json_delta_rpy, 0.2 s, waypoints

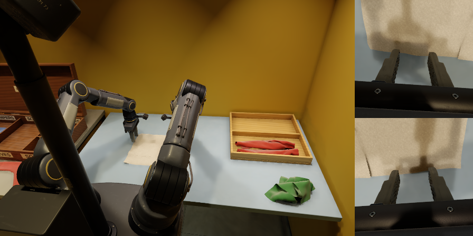R 605 -144 820, 0 0 -100, 100 -1 0, 43. L 608 128 820, 1 0 -100, -100 1 -1, 42. Base. Camera -360 -339 1634, 81 17 -56, 16 -98 -7

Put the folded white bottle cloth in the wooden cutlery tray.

{"right": {"position": {"x": -21.8, "y": -1.0, "z": -2.7}, "rotation": {"roll": 0.0, "pitch": 0.1, "yaw": 0.0}, "grip": 0.35}, "left": {"position": {"x": -23.1, "y": -0.2, "z": -3.1}, "rotation": {"roll": -0.1, "pitch": 0.1, "yaw": 0.0}, "grip": 0.35}, "base": {"forward": 0.0, "left": 0.1, "turn_left": 0.0}}
